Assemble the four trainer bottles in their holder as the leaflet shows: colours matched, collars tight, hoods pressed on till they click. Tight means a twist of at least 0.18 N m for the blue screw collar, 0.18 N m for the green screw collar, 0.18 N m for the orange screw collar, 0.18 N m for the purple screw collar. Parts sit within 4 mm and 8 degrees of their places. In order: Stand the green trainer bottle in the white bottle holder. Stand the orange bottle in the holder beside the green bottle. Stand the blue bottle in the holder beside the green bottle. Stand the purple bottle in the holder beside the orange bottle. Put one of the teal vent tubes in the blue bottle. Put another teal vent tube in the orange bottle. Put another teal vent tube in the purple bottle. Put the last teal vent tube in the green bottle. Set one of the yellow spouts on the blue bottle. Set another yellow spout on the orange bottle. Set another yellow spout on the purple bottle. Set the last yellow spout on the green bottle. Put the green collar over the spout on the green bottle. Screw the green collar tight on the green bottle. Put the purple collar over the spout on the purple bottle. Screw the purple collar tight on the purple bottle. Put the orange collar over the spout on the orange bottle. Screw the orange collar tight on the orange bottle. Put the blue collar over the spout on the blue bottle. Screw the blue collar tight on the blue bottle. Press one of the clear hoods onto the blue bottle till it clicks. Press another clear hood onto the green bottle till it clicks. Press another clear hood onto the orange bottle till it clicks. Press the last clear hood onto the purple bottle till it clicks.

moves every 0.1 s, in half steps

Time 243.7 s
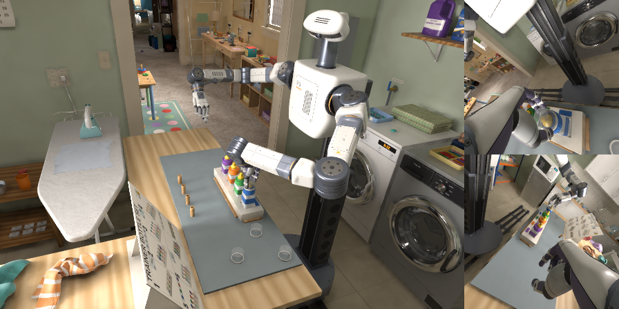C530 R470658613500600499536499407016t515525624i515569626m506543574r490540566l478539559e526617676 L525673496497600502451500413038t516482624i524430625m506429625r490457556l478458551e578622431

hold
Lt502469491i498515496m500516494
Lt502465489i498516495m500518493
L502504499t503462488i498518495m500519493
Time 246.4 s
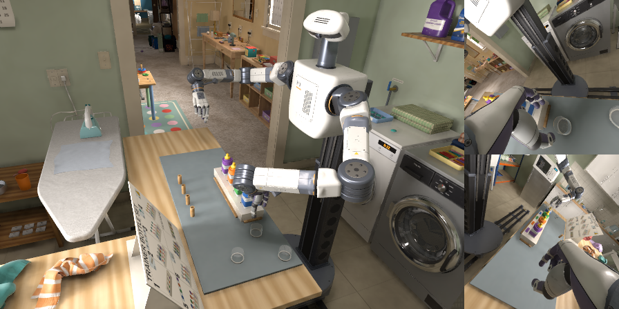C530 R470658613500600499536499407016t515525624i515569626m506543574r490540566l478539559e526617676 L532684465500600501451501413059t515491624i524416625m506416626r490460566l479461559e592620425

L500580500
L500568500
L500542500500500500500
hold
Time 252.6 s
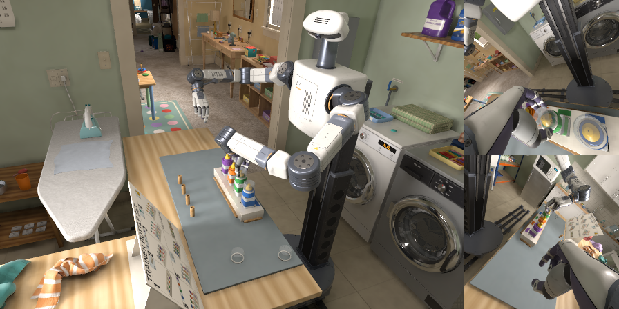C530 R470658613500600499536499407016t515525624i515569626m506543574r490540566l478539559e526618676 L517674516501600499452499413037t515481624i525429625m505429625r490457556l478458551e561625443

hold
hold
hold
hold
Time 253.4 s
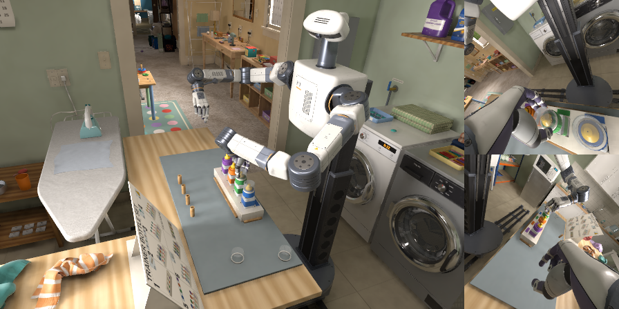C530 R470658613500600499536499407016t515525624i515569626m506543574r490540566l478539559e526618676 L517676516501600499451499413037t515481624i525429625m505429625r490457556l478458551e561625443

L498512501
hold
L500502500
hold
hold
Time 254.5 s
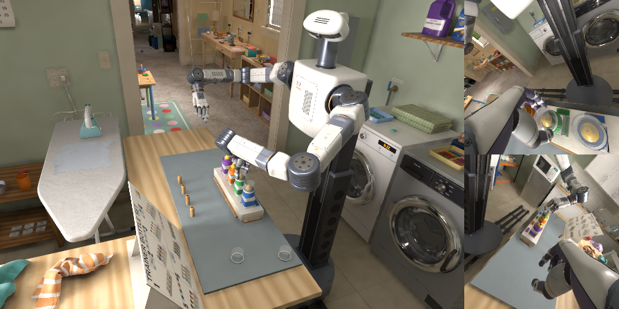C530 R470658613500600499536499407016t515525624i515569626m506543574r490540566l478539559e526618676 L517676516501600499451499413042t515484624i525427626m505427625r490457556l478458551e561626443

L500444496t500503500i500496500m500496500
L499432471500498500500t500510500i500489500m500488500r500501502l500500503e507462478
L497440443500492500500t500507500i499491500m501491500r500502506l501502505e523460466
L498470413500488500500t500503500r500501504l501503506
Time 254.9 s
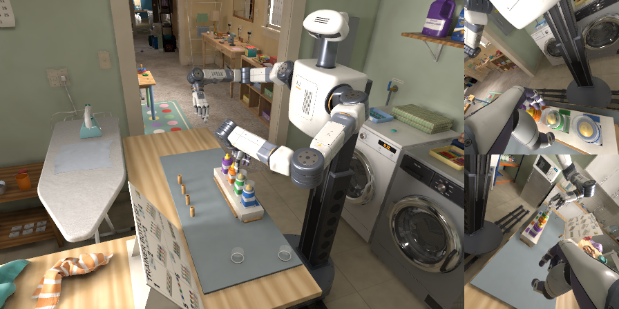C530 R470658613500600499536499407016t515525624i515569626m506543574r490540566l478539559e526617676 L517664511500600499453499411059t515491624i524417626m506417626r490458558l478459554e563619439

L498500397500488500500i499499500r500502506
L495518387500488500500r500501505l500500502
L495520387500486500500r500502503l500500502
L496520389500486500500r500500502
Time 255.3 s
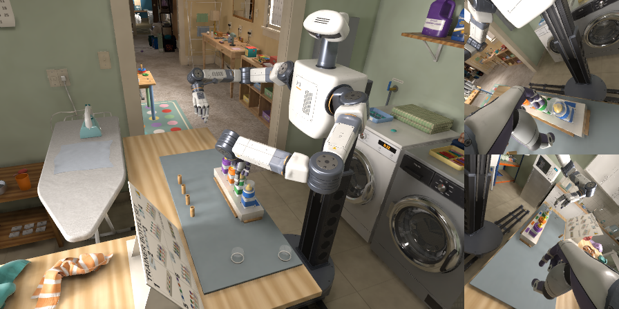C530 R470658612500600499536499407016t515525624i515569626m506543574r490540566l478539559e526618676 L516666489500600499462500408060t515491624i524416626m506416625r490460565l478460558e574618431

L497518391500486500500e542488476
L495520387500486500500
L496520389500486500500
L495520387500488500500
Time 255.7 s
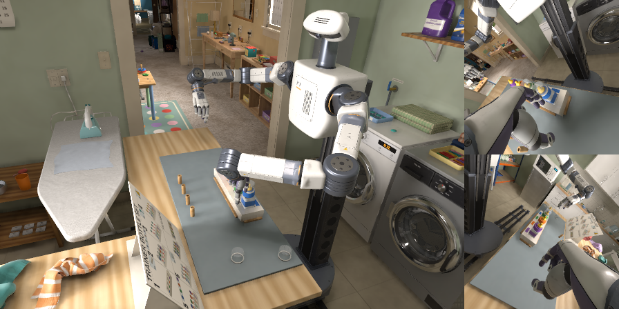C530 R470658613500600499536499407016t515525624i515569626m506543574r490540566l478539559e526618676 L515670467500600500471500404060t515491624i524416626m506416625r490460566l478461559e582617427

L496520389500488500500
L495520390498486501500
L495522392498486501500e501494497
L497536403498488501500e492500502
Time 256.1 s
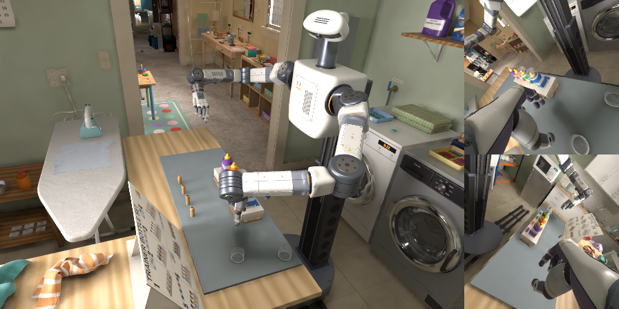C530 R470658613500600499536499407016t515525624i515569626m506543574r490540566l478539559e526618676 L514674444500600501480501402060t515491624i524416626m506416625r490460566l478461559e584617426

L498556422500492500500e480512510
L499576455499494498500
L498586483
L499584498
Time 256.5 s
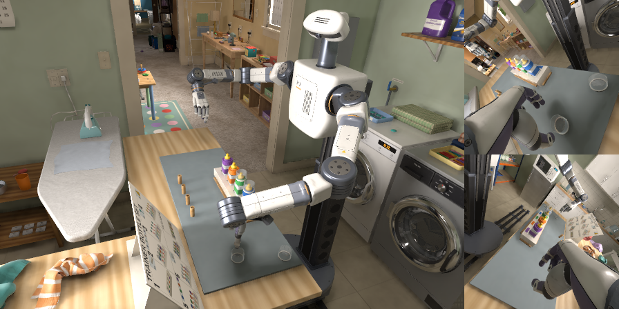C530 R470658612500600499536499407016t515525624i515569626m506543574r490540566l478539559e526617676 L514688433501600501485501401060t515491624i524416626m506416625r490460566l478461559e581621429

L499570503
L501542502
L500516500
hold
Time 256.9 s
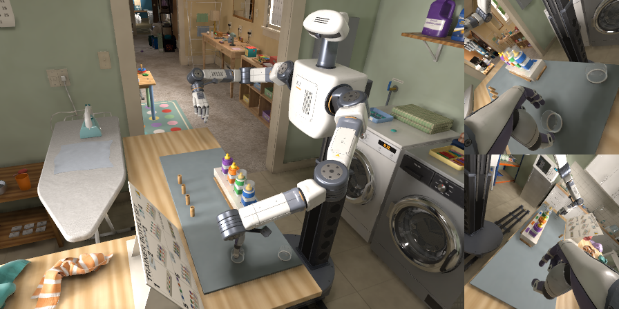C530 R470658613500600499536499407016t515525624i515569626m506543574r490540566l478539559e526617676 L514698433501600500485500401060t515491624i524416626m506416625r490460566l478461559e578625432

hold
hold
L500516500
L500534500499500503500t500494500i500504500m500505500
L500542500
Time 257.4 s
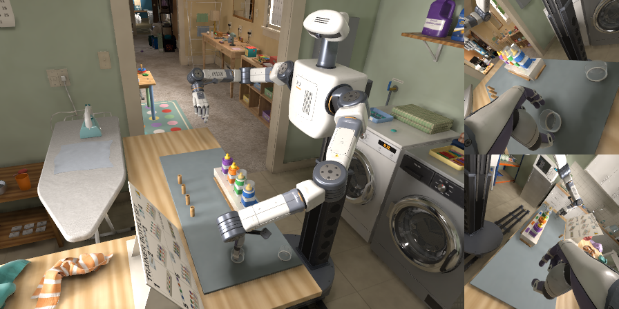C530 R470658613500600499536499407016t515525624i515569626m506543574r490540566l478539559e526617676 L514701433500600500485500401058t515489624i524417626m506417626r490460566l478461559e578627433

L499534498i500505500m500505500
L500520500t500496500i500505500m500505500
Lt500496500i500505500m500505500
Li500506500m500505500
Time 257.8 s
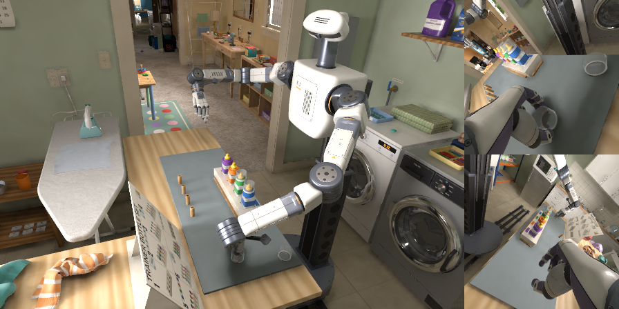C530 R470658613500600499536499407016t515525624i515569626m506543574r490540566l478539559e526617676 L513705433499600500485500401044t515483624i523424626m506424626r490460566l478461559e577629434

Lt500496500i500506500m500505500
Lt500501500i500501500m500506500
Lt501494499i500504499m500503499
Lt502479496i499510498m500508497r500500498l501500498
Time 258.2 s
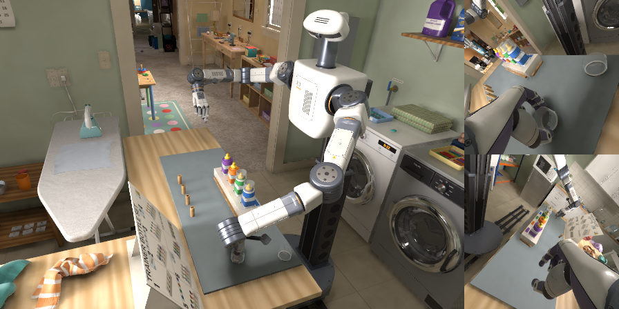C530 R470658613500600499536499407016t515525624i515569626m506543574r490540566l478539559e526617676 L514705433499600500485500401041t515484624i524427626m506428626r490460566l478461559e577629434

L500482500t503466491i498516496m500513495r500500497
L500450500t502473493i499513497m500511496r500500497l501500497e514472479
L499416503t501473493i499515497m499513496r500500497
L499396512r500500497l500500498
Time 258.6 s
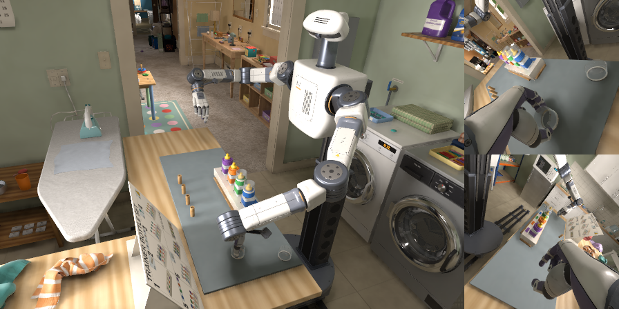C530 R470658612500600499536499407016t515525624i515569626m506543574r490540566l478539559e526617676 L513696433499600500485499401038t515481624i524427625m506428625r490460562l479461556e579624431

L499396532t502472492i498516496r500500497l500500498
L497404556t503468491i498517496m500515495r500500497l500499498
L498424582t504465489i497519495m500517494r500499497l500499498e517474485
L495446599t504463487i497520494l500499498e507484492
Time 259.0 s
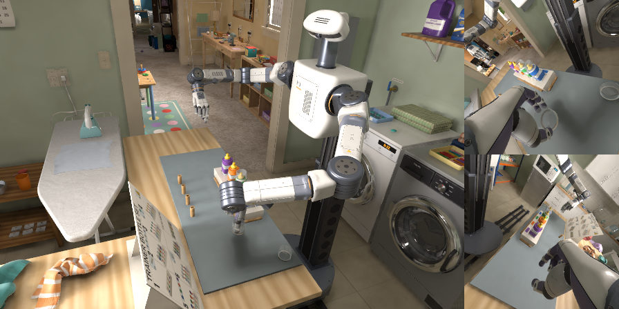C530 R470658613500600499536499407016t515525624i515569626m506543574r490540566l478539559e526617676 L513677444499600499485499401038t515481624i524428626m506429625r490460559l479460553e585617426

L495466611l500499498e497494499
L494474614r499499498
L493476616l500499499
L495476615
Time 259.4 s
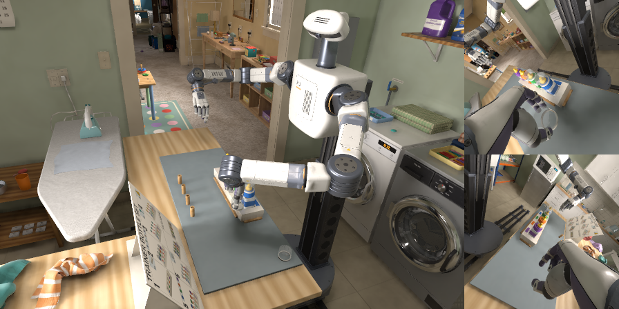C530 R470658613500600499536499407016t515525624i515569626m506543574r490540566l478539559e526617676 L512671466499600499485499401037t515480624i524428626m506428625r490459556l478459552e583617427

L494474618r500498499
L494474614e459498517
L494474614
L496476613
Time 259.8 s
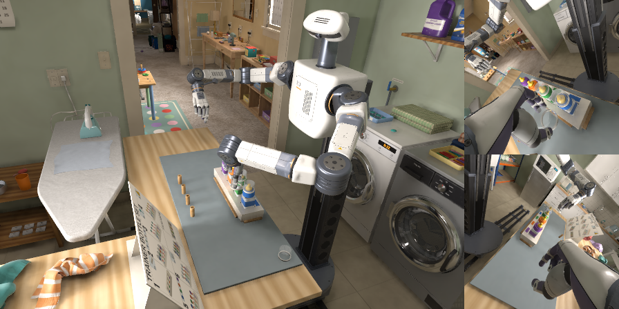C530 R470658613500600499536499407016t515525624i515569626m506543574r490540566l478539559e526618676 L511666490500600499485499401037t515480624i524428626m506428625r490457556l478458551e576617430

L495476615
L495476615500502500500
L495476615e436498542
L495476615e437492544
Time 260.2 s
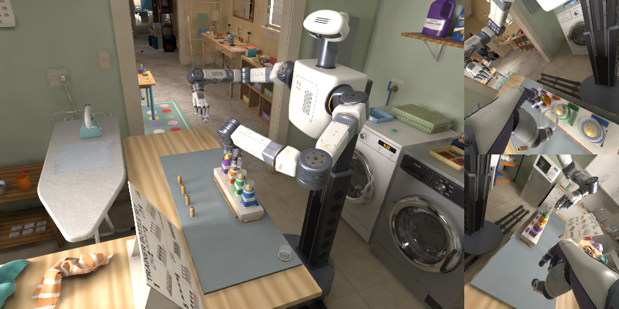C530 R470658613500600499536499407016t515525624i515569626m506543574r490540566l478539559e526617676 L510661513500600499484499401037t515480624i524428626m506428625r490457556l478458551e564618438

L493484612e441496547
L495502607e445508554
L497528581e462518544
L499550546
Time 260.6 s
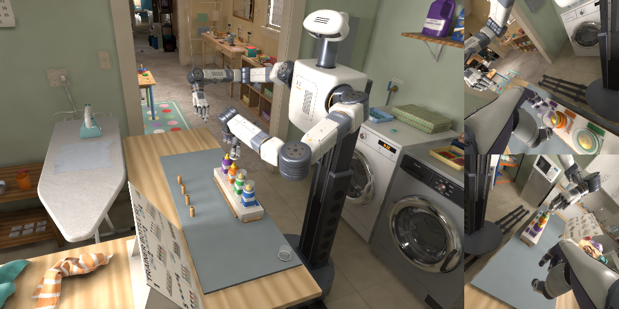C530 R470658613500600499536499407016t515525624i515569626m506543574r490540566l478539559e526617676 L509661534500600499484499401037t515480624i524428626m506428625r490457556l478458551e553619448

L499550516
hold
hold
L501500497
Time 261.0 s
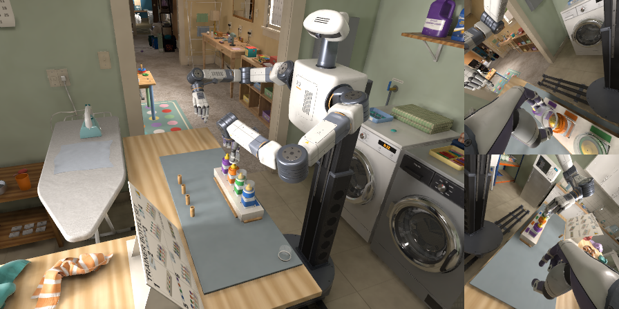C530 R470658612500600499536499407016t515525624i515569626m506543574r490540566l478539559e526617676 L509667536500600499484499401037t515480624i524428626m506428625r490457556l478458551e553622450

L500500500
hold
hold
L499504498501500497500
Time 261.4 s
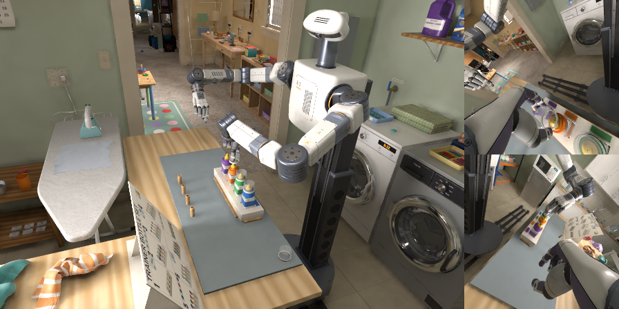C530 R470658613500600499536499407016t515525624i515569626m506543574r490540566l478539559e526617676 L509667536499600499484499401037t515480624i524428626m506428625r490457556l478458551e553622450

L498510501
L498520501501500497500
L498528501
L500532500
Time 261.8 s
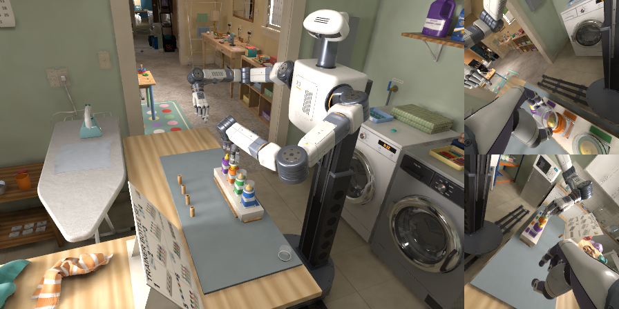C530 R470658613500600499536499407016t515525624i515569626m506543574r490540566l478539559e526617676 L509671536501600500484500401037t515480624i524428626m506428625r490457556l478458551e553624451

L500530500
L500524500
L500520500
L500518500
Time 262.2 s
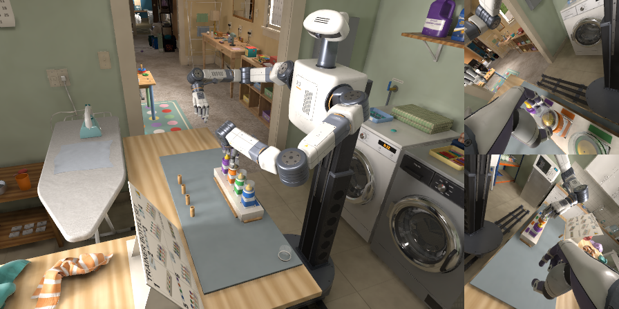C530 R470658613500600499536499407016t515525624i515569626m506543574r490540566l478539559e526617676 L509676536501600500484500401037t515480624i524428626m506428625r490457556l478458551e554627451

L500518500
L500520500
L499524498
L499524498
